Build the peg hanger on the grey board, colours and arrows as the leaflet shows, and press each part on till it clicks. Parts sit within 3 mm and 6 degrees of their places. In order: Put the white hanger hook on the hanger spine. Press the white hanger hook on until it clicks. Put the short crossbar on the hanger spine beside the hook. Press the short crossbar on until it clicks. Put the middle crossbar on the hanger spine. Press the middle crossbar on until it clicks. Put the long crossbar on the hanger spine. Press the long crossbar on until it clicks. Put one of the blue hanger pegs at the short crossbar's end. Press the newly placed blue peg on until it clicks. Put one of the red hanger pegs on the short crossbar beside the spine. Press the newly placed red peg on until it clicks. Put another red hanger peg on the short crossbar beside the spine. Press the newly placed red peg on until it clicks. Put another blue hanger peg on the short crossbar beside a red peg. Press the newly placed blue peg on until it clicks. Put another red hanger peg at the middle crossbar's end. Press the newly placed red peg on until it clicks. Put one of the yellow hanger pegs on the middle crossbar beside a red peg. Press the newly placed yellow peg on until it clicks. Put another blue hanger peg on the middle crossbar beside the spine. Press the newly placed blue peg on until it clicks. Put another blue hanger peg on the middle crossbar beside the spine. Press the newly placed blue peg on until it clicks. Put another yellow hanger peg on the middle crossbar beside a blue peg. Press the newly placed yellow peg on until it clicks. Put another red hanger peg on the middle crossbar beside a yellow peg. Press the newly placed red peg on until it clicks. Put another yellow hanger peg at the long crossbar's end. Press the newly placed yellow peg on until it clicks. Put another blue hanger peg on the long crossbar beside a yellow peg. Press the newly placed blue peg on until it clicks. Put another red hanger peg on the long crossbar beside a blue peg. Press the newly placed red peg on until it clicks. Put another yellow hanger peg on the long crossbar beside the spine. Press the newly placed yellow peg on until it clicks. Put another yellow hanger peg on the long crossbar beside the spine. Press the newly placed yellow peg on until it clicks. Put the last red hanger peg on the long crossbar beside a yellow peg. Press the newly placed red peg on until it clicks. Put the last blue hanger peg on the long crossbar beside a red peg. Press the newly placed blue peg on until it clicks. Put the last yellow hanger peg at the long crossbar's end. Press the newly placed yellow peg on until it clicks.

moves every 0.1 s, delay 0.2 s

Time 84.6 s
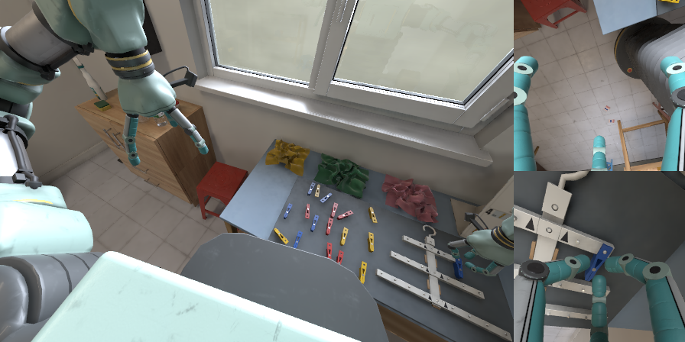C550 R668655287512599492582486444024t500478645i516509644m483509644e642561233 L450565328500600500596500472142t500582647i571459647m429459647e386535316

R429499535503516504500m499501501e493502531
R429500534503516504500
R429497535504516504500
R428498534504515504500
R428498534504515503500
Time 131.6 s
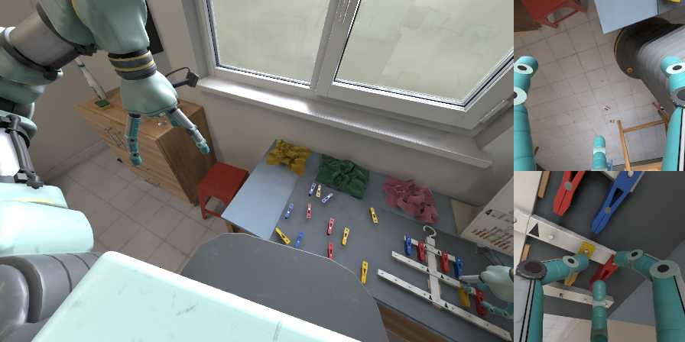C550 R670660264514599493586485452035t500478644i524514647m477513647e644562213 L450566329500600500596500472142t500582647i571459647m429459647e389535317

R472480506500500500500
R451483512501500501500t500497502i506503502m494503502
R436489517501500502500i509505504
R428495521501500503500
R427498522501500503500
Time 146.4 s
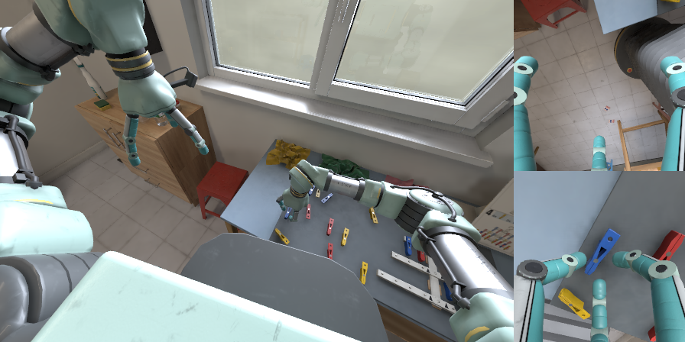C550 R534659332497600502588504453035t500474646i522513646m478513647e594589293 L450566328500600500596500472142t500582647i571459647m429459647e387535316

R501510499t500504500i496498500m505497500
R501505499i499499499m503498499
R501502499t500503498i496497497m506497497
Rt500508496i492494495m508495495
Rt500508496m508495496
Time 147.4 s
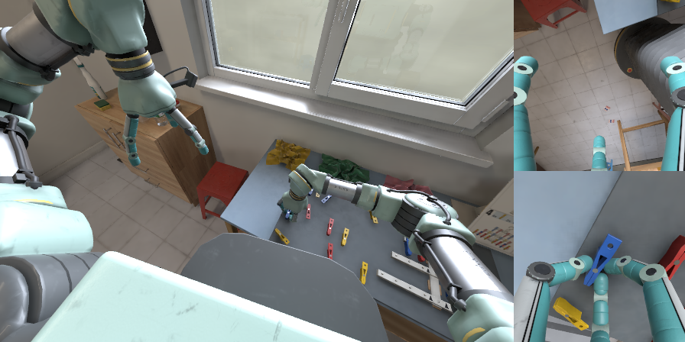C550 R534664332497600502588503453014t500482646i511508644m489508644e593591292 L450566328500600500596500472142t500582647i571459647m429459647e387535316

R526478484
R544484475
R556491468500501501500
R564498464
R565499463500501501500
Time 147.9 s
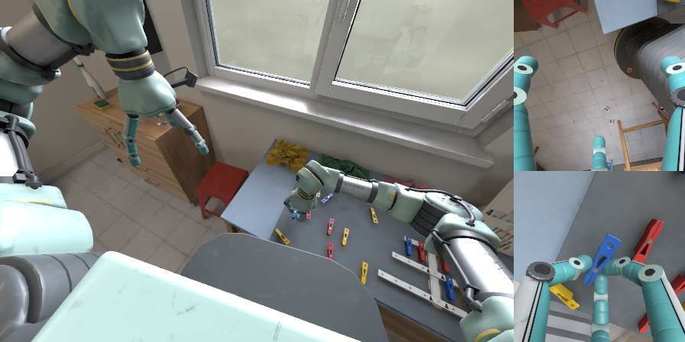C550 R541656327497600502588504453012t500482646i509508643m491508644e602587288 L450566328500600500596500472142t500582647i571459647m429459647e387535316

R564499463
R564499463500500501500
R564499463
R564499463501500501500
R564499463
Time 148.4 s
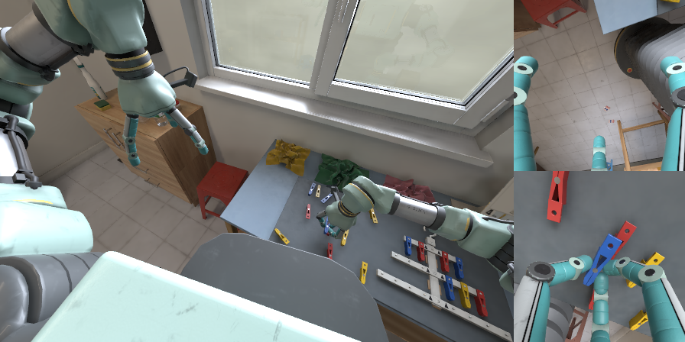C550 R569655312496600502588505452012t500482646i509508643m491508643e625583266 L450566328500600500596500472142t500582647i571459647m429459647e387535316

R564499463500501501500
R564499463
R564499464
R564499464
R564499464501501501500
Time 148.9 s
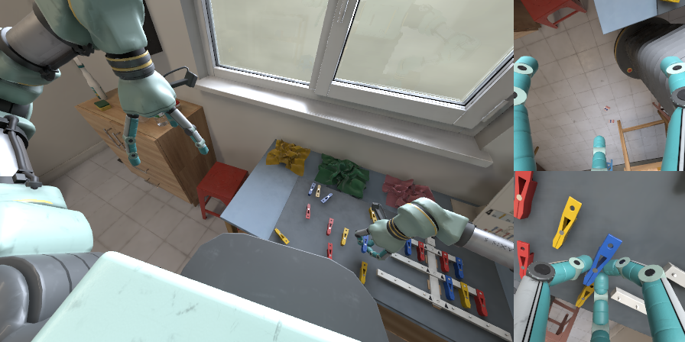C550 R598655296494600503587507452012t500482646i509508643m491508643e639575239 L450566328500600500596500472142t500582647i571459647m429459647e387535316

R564502464
R562505464
R553510469
R542512475
R524510485
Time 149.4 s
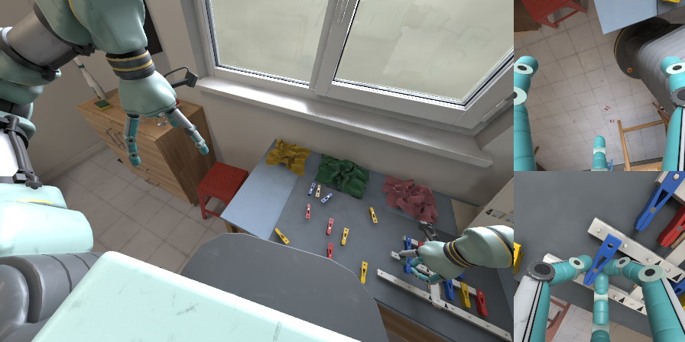C550 R626656280493600504587508451012t500482646i509508643m491508643e643565216 L450566328500600500596500472142t500582647i571459647m429459647e387535316

R510505493
hold
hold
hold
hold
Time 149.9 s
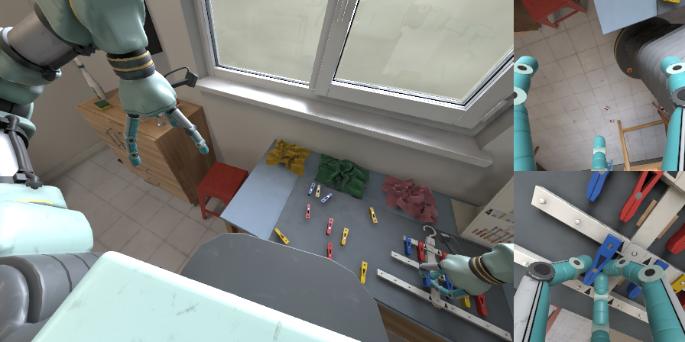C550 R638660273493600504587508451012t500482646i509508643m491508643e643564211 L450566328500600500596500472142t500582647i571459647m429459647e387535316

hold
R498498500
hold
hold
hold
R499503499
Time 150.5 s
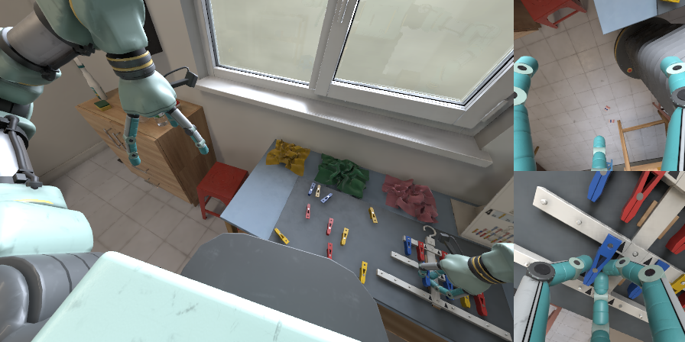C550 R637660274493600504587508451012t500482646i509508643m491508643e643564212 L450566328500600500596500472142t500582647i571459647m429459647e387535316

R500507500501501501500
R500509499
R500507500
R499504499
hold
hold
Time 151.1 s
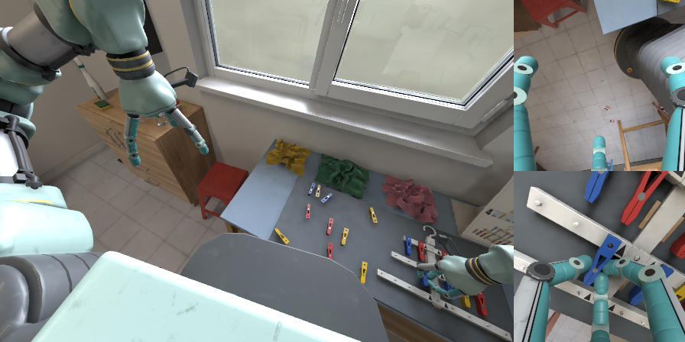C550 R637663274492600504586509450012t500482646i509508643m491508643e642565212 L450566328500600500596500472142t500582647i571459647m429459647e387535316

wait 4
R500498499
hold
hold
hold
R499499499t500506497i499496498m502496498
R499500498t500500499i505500501m495500501
R498498497t500493501i513505503m488505503
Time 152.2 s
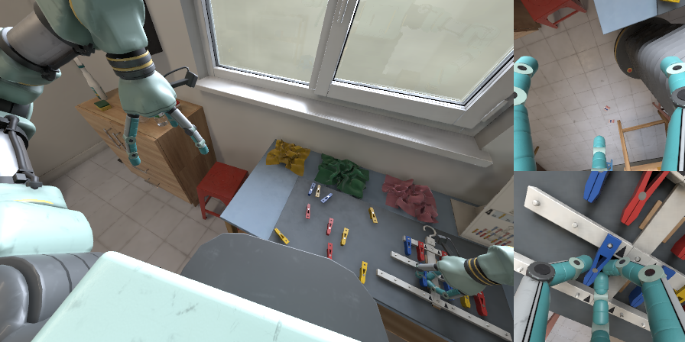C550 R638664274492600505586509450012t500482646i509508643m491508643e642565212 L450566328500600500596500472142t500582647i571459647m429459647e387535316

R498495496t500491501i515506503m485506503
R498485497499500499500t500491501i513506503m487506503
R502477500498500497500t500495500i511505502m490505502
R511479506494499489500t500499500i506502501m496502501
R520488510490499482500i501500500m500500499
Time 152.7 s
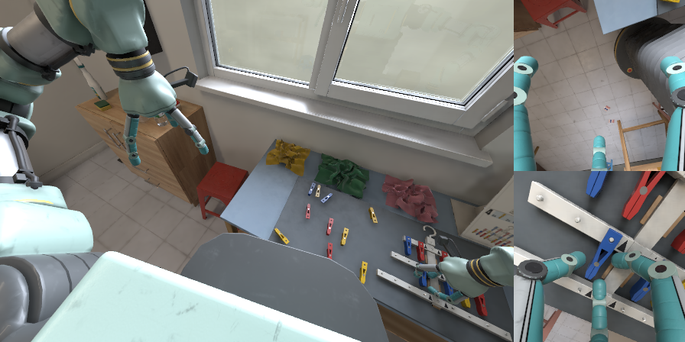C550 R637661273493600504586508450038t500472647i523513646m477513647e643564211 L450566328500600500596500472142t500582647i571459647m429459647e387535316

R520497512490500481500i498499500m502499500
R515502509492501486500
R507508504m501500500
R502512500
R500514498
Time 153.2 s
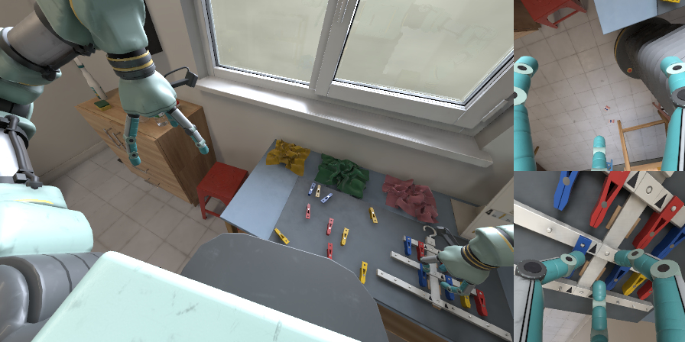C550 R645658276514599492586484451040t500472647i525514647m476514647e643566218 L450566328500600500596500472142t500582647i571459647m429459647e387535316

R500515497t500498501
R501514497
Rt500494503
Rt500492504
Rt500490505
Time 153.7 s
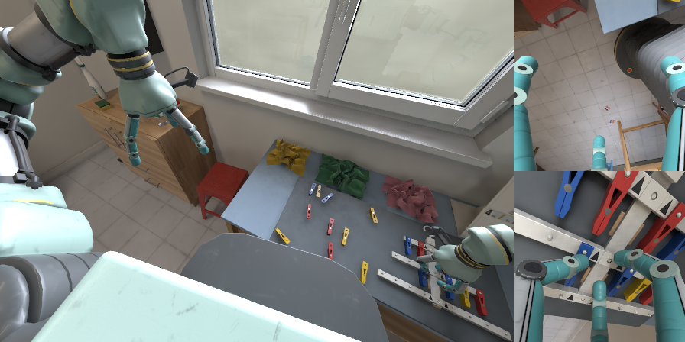C550 R645660278514599493586484451036t500478643i524514647m476514647e644568221 L450566329500600500596499472142t500582647i571459647m429459647e388535317

R504511495t500489506
R504510495498500498500t500493505i498499500m501499500
R504502495t500496502i495497498m504497498
R501493495t500501501i490495497m509495497
R489485495499500500500t500504499i488493495m512493495
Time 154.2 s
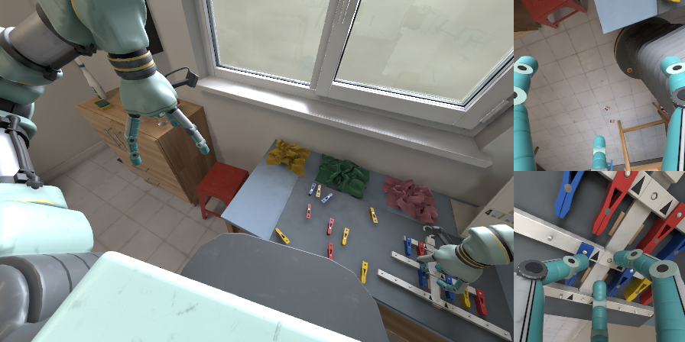C550 R645660278513599493586485451035t500477644i524513647m477514647e644568221 L450566329500600500596500472142t500582647i571459647m429459647e388535317

R470480497501499502500t500506498
R449482498503499504500t500496502i507504503m494503503
R433490497503499505500i510506504
R424496497504499507500
R423499498504499507500
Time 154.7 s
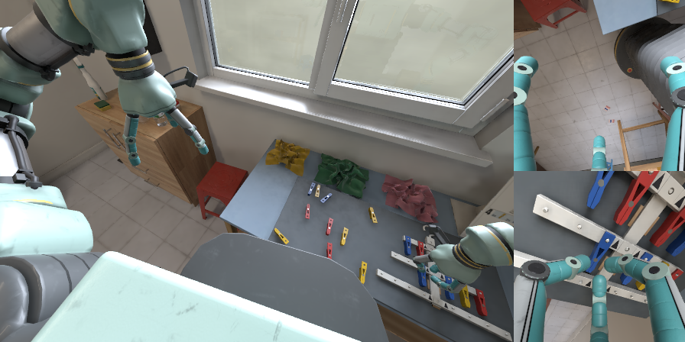C550 R633655276511599494586487451023t500478645i516509645m484509644e642566218 L450566328500600500596500472142t500582647i571459647m429459647e386535316

R424502498504499508500
R426505498504499508500e495519525
R436510497503499507500
R450512498503499505500
R470510498
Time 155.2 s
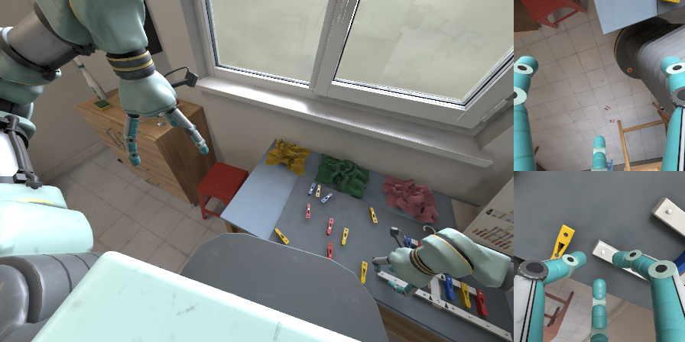C550 R599656276501600500588499452035t500474647i522513647m478513647e642572224 L450566328500600500596500472142t500582647i571459647m429459647e387535316

R486504499
R497500499500500501500
R500499499
hold
R500500499t500505500i496498500m504498500
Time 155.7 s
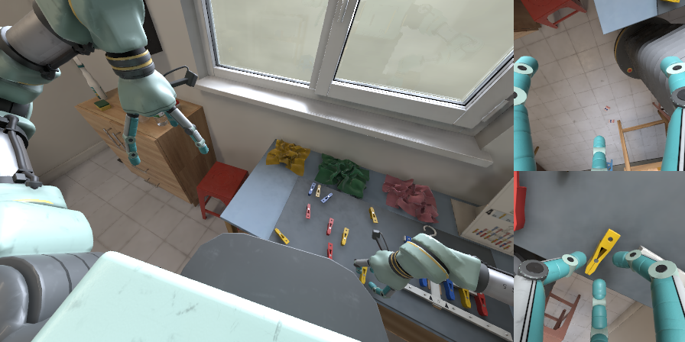C550 R589659275497600502588503453035t500474647i522513647m478513647e640577230 L450565328500600500596500472142t500582647i571459647m429459647e387535316

R500506499t500506500i491495500m505497500
R501512499t500506500i496497500
R501514499t500506500i495497500m505497500
R500511499t500503499i498499499m503499499
Rt500505498i493496497m507496497
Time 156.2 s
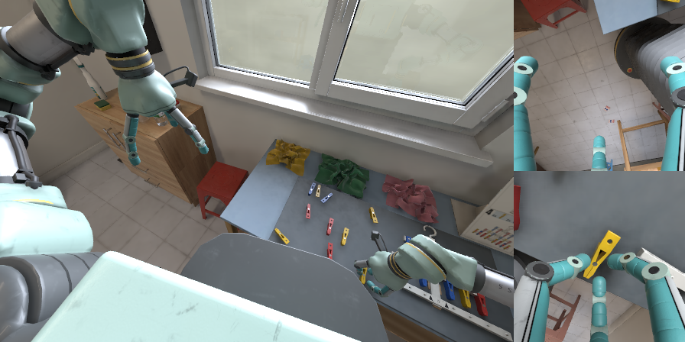C550 R589662275497600501588504453024t500480647i517510647m482510647e640578230 L450565328500600500596500472142t500582647i571459647m429459647e387535316

Rt500508496i490494495m509494495
Rt500508496i491493495m509494495
Rt500509496
R500497499t500510496i498494498m502495498
R500495499i499494499m500494499
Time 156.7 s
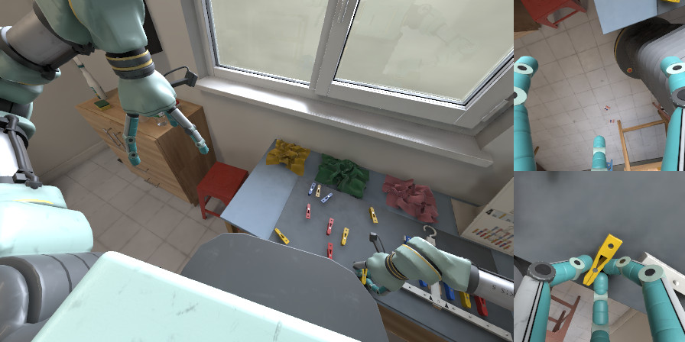C550 R589664275497600502588504453012t500482646i509508644m491508644e639580230 L450565328500600500596500472142t500582647i571459647m429459647e387535316

R500489500t500509496
R502483500
R513478501500501500500i500493498m500494499
R528478501
R547485502501501501500
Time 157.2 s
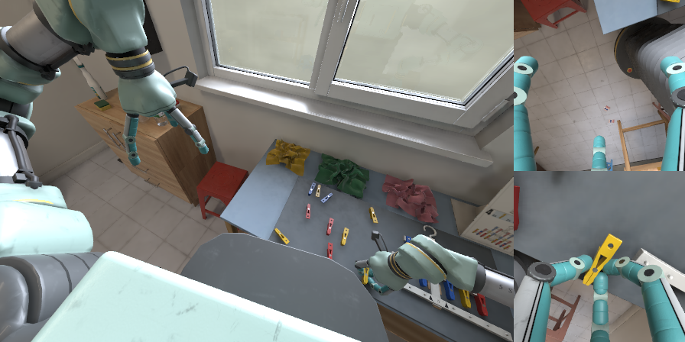C550 R590660276497600502588504453012t500482646i509508644m490507644e640578229 L450565328500600500596500472142t500582647i571459647m429459647e387535316

R561493503501501502500i501492499m499494500
R570500504501501503500
R570505504502501503500
R561510504i495496497m505496497
R547513502
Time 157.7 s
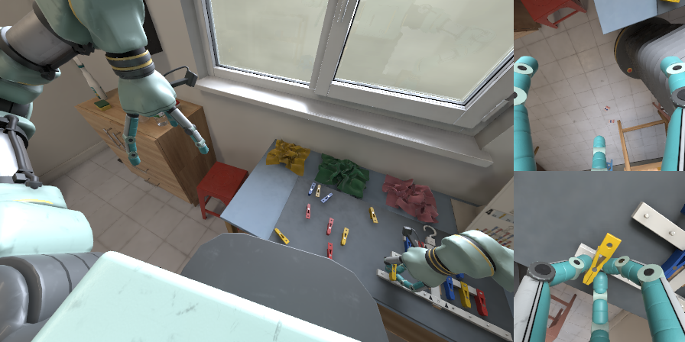C550 R613656277494600502587506452012t500481647i510507644m490507645e642568218 L450565328500600500596500472142t500582647i571459647m429459647e387535316

R527509501501500500500
R512504500
hold
hold
hold
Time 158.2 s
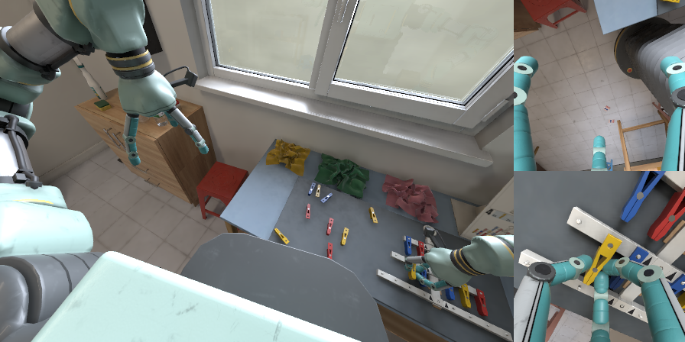C550 R629660278492600504587509451011t500482646i509508644m492508644e642566215 L450565328500600500596500472142t500582647i571459647m429459647e387535316

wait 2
R499503500499500500500
R499507500498500499500
R499509500
R499507500
Ri496494497m503495497
